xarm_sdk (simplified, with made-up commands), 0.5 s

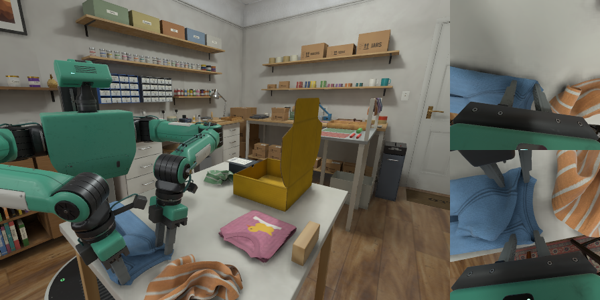R 698 -90 17, -3 21 -98, 99 11 -1, 36. L 683 25 17, 2 -20 -98, 100 10 0, 35. Base. Camera 1152 -174 401, -72 64 -25, 66 75 0
right.set_servo_cartesian([697.9, -89.8, 16.9, -179.4, -12.2, 96.3])
right.set_gripper_position(275)
left.set_servo_cartesian([683.3, 24.8, 17.2, 179.8, 11.4, 95.6])
left.set_gripper_position(270)
base.move(0.0, 0.0, 0.0)

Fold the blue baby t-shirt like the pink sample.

right.set_servo_cartesian([690.9, -90.8, 13.9, -179.5, -12.3, 96.3])
right.set_gripper_position(97)
left.set_servo_cartesian([676.0, 23.8, 14.3, 179.7, 11.4, 95.8])
left.set_gripper_position(100)
base.move(0.0, -0.2, 0.0)
